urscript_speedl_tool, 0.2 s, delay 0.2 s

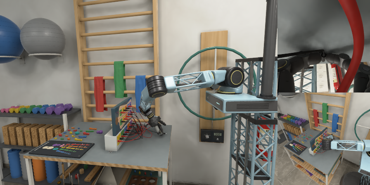R 186 587 1460, 53 85 -1, 17 -10 98, 8, tips 0 -17 157, 30 125 157, 0 15 160, -30 125 157. Camera 1394, -1 15 99, 100 4 0

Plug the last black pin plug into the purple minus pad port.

speedl(in_tool([0.000, 0.001, 0.000, 0.00, 0.00, 0.00]), a=5)
rq_move(255)
set_thumb([0.000, -0.015, -0.004])
set_index([0.000, -0.006, 0.007])
set_middle([0.000, 0.001, -0.008])
set_ring([0.000, -0.005, 0.005])
